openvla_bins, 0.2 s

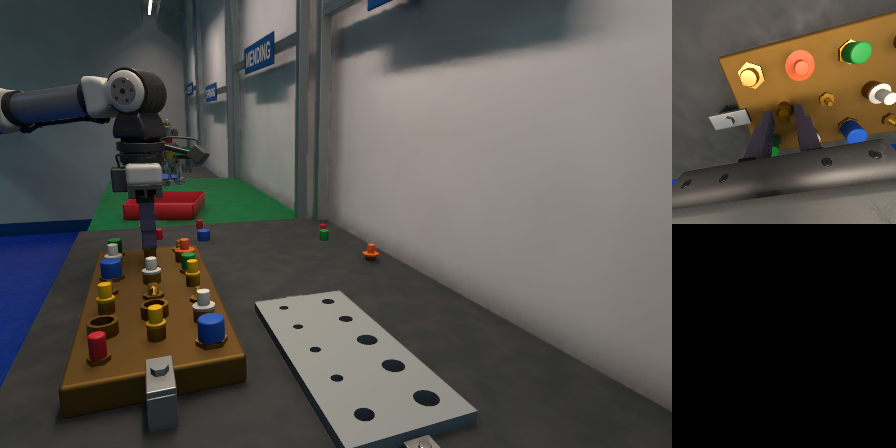R -299 22 702, -2 97 23, 40 22 -89, 26. Base. Camera 256, 3 -97 -23

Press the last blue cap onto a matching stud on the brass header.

128 124 127 128 128 128 61 128 128 128
